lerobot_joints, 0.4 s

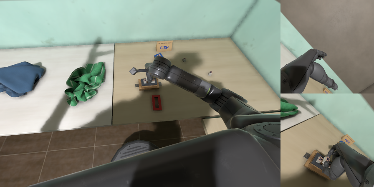R joints 37 37 -48 117 19 -90 59, 462 -168 865, 1 0 -100, 99 -13 1, 5, tips 18 32 106, 18 60 108, 6 44 63, -10 42 56, -22 42 51. L joints 14 47 30 135 77 -52 89, 398 269 1281, 40 -91 8, -91 -40 -11, 96, tips 15 12 123, 21 -106 124, 4 -106 125, -13 -107 122, -28 -104 102. Torso joints 310. Base. Head -14 57. Camera 72 -16 1385, 50 -13 -86, -25 -97 1
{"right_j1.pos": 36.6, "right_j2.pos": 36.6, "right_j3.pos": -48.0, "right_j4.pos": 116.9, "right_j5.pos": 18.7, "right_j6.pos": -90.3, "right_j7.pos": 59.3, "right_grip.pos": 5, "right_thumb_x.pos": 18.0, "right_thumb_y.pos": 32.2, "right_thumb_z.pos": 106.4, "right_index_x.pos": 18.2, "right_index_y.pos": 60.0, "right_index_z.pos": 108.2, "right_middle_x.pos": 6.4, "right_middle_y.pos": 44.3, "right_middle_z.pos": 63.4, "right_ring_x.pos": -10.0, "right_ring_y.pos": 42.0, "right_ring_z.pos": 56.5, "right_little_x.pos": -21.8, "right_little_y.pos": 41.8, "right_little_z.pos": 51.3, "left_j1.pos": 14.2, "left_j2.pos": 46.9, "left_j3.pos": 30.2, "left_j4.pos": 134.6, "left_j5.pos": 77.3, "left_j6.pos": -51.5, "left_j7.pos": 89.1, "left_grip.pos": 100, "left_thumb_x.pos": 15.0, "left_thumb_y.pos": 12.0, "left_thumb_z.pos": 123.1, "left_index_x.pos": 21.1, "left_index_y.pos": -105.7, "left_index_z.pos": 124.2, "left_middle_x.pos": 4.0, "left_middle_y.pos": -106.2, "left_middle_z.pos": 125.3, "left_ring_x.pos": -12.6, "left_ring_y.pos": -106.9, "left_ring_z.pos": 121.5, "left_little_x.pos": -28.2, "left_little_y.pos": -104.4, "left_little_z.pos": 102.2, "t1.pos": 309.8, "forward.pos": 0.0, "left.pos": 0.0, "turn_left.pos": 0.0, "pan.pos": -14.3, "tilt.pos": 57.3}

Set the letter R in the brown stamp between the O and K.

{"right_j1.pos": 34.9, "right_j2.pos": 37.1, "right_j3.pos": -48.3, "right_j4.pos": 116.3, "right_j5.pos": 17.2, "right_j6.pos": -87.7, "right_j7.pos": 59.9, "right_grip.pos": 0, "right_thumb_x.pos": 18.2, "right_thumb_y.pos": 35.7, "right_thumb_z.pos": 104.5, "right_index_x.pos": 19.1, "right_index_y.pos": 54.6, "right_index_z.pos": 105.7, "right_middle_x.pos": 6.5, "right_middle_y.pos": 44.4, "right_middle_z.pos": 63.4, "right_ring_x.pos": -10.5, "right_ring_y.pos": 41.5, "right_ring_z.pos": 56.7, "right_little_x.pos": -21.0, "right_little_y.pos": 41.0, "right_little_z.pos": 52.0, "left_j1.pos": 14.2, "left_j2.pos": 46.9, "left_j3.pos": 30.2, "left_j4.pos": 134.6, "left_j5.pos": 77.3, "left_j6.pos": -51.5, "left_j7.pos": 89.1, "left_grip.pos": 100, "left_thumb_x.pos": 15.0, "left_thumb_y.pos": 11.9, "left_thumb_z.pos": 123.1, "left_index_x.pos": 21.1, "left_index_y.pos": -105.6, "left_index_z.pos": 124.2, "left_middle_x.pos": 4.0, "left_middle_y.pos": -106.2, "left_middle_z.pos": 125.3, "left_ring_x.pos": -12.6, "left_ring_y.pos": -106.9, "left_ring_z.pos": 121.5, "left_little_x.pos": -28.2, "left_little_y.pos": -104.3, "left_little_z.pos": 102.2, "t1.pos": 309.7, "forward.pos": 0.0, "left.pos": 0.0, "turn_left.pos": 0.0, "pan.pos": -14.5, "tilt.pos": 57.3}
